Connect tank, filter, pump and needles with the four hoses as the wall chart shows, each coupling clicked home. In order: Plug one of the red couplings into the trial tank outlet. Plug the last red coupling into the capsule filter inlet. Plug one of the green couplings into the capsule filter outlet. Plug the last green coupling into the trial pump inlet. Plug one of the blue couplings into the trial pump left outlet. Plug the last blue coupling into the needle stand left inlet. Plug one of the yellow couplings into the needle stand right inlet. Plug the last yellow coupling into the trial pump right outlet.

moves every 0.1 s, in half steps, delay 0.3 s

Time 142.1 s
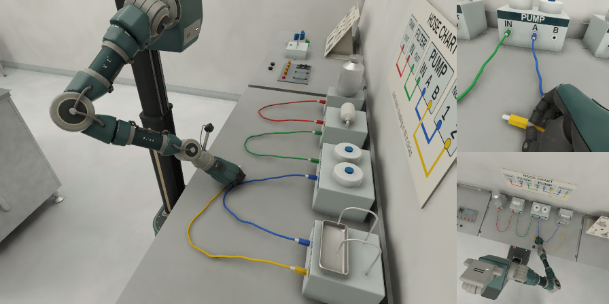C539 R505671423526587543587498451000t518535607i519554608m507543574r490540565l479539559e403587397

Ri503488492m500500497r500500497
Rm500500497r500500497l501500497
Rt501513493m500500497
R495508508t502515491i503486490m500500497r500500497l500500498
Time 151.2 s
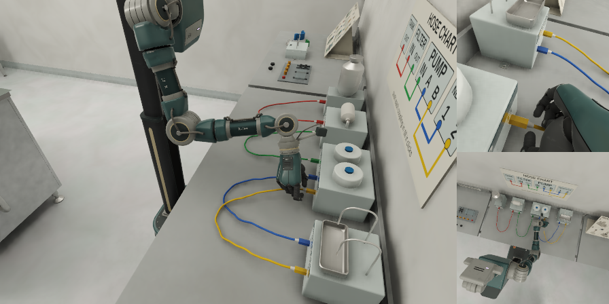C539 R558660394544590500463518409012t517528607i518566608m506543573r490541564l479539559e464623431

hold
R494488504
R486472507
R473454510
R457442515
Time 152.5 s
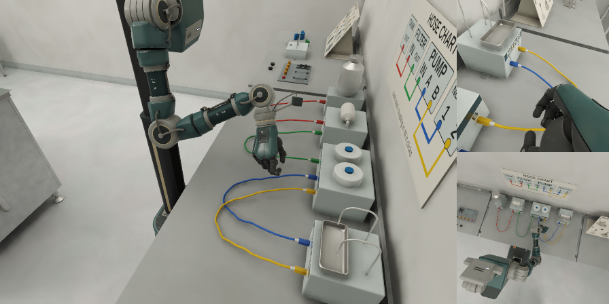C539 R536636402545590500463518409011t517528607i518566608m506543575r490540566l479539559e449624429

R475482512
hold
hold
hold
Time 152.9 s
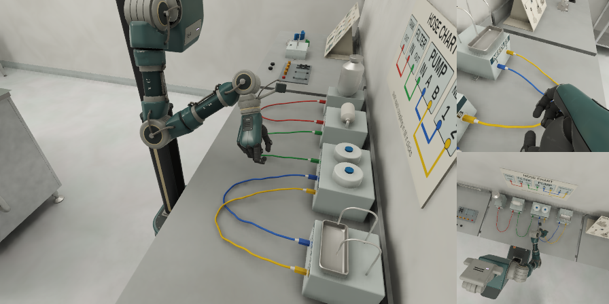C539 R528630404544590500463518409011t517528607i518566608m506543575r490540566l479539559e443625430

Rt499494500i499505500
Rt498489500i498511499
Rt497484505i498515505
Rt498484512i498517514
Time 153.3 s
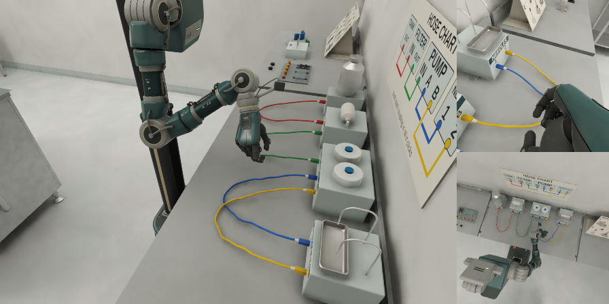C539 R528630404544590500463518409013t517527607i518567608m506543575r490540566l479539559e444625430

Rt499484516i499516517
Rt503482512i500516511
Rt503483506i501512504
Rt501487501i501512499
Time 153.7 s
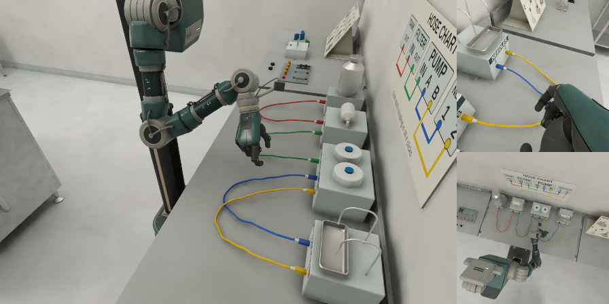C539 R528630404544590500463518409047t515505621i515591624m506543575r490540566l479539559e444625430

Rt498492499
Rt498496499
hold
hold
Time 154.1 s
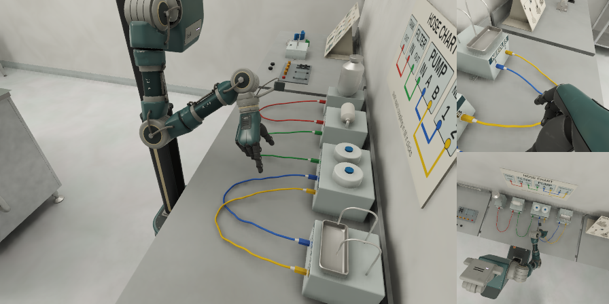C539 R528630404544590500463518409069t516490624i516604624m506543575r490540566l479539559e444625430

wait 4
R496498504
Re495498492
hold
hold
hold
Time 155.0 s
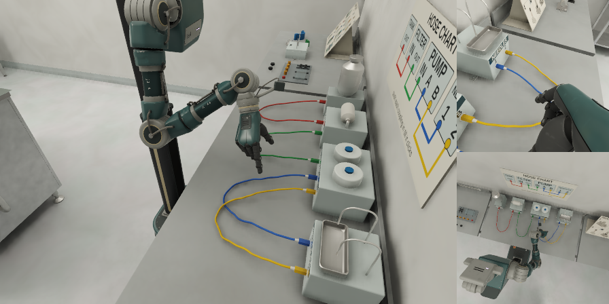C539 R527630405544590500463518409072t515488623i516605624m506543575r490540566l479539559e443624429

hold
hold
hold
hold
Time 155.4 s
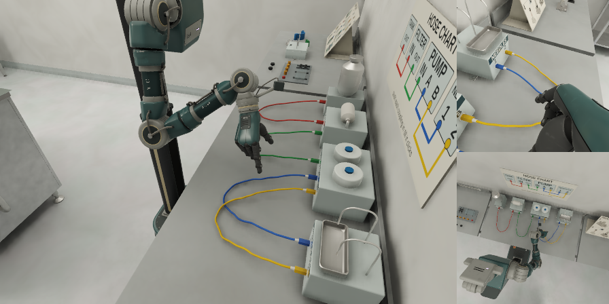C539 R527630405544590500463518409072t515488623i516605624m506543575r490540566l479539559e443624429

hold
hold
hold
hold
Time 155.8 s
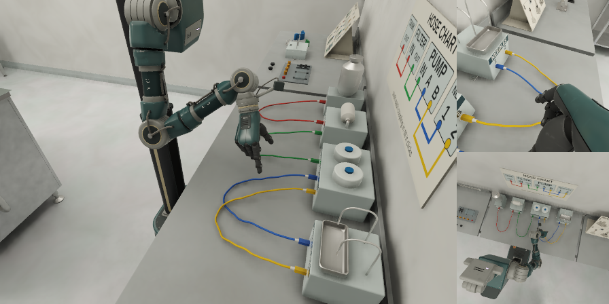C539 R527630405544590500463518409072t515488623i516605624m506543575r490540566l479539559e443624429

hold
hold
hold
hold
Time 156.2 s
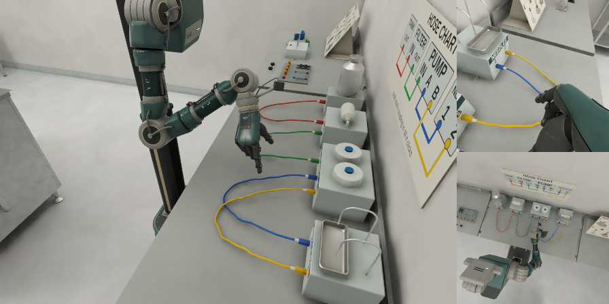C539 R527630405544590500463518409072t515488623i516605624m506543575r490540566l479539559e443624429

done
